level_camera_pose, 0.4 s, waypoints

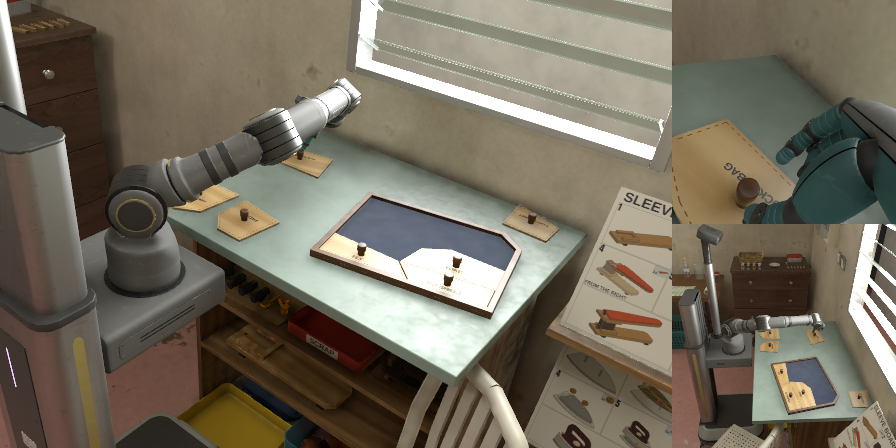R -20 668 1478, -42 91 6, 15 1 99, 24, tips 13 14 105, 13 64 105, 5 37 62. Base. Camera 1588, 4 52 85, 100 -8 0
R495667620458591506515501599024t500500500i500500500m500500500 B500500500

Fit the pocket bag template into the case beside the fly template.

R492673620458591506515501599014t500507500i500493500
